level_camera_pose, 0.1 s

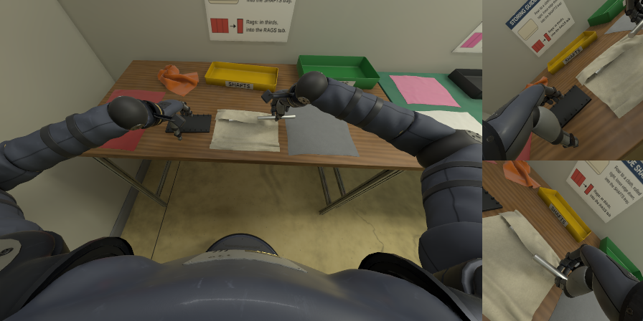R 134 427 464, -1 100 5, -18 -5 98, 9, tips 16 36 123, 22 61 125, 4 61 124, -12 59 122, -28 61 109. L -204 421 412, 5 98 18, -22 19 -96, 84, tips 15 3 125, 21 -96 126, 4 -97 125, -13 -99 122, -28 -98 106. Base. Head 3 58. Camera 1351, 0 85 53, 100 0 0
R533607366499600505482495598009t500500500i500500500m500500500r500500500l500500500 L449605353505598518478519404084t500500500i500500500m500500500r500500500l500500500 B500500500 E500500

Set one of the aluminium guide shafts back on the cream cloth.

R524608366499600505492495600000t503526488i498482492m500494498r500498499 L449606352504599515478515404079t500498500i500503500m500505500r500505500l500503501
